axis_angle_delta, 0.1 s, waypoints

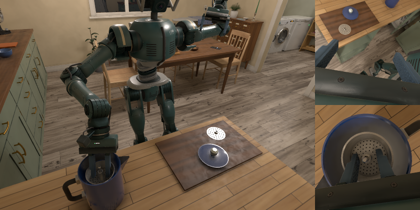R 609 -472 131, 44 -19 -88, -40 -92 0, 34. L 254 230 445, 49 -56 -67, -70 -71 9, 110. Base. Camera 991 -479 637, -73 39 -57, 46 89 3

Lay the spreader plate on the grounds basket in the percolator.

right position: 0.0 0.0 1.4; rotation: 0.66 0.23 0.72 0.4
left position: 0.0 0.0 -0.1
base: 0.0 0.1 0.0
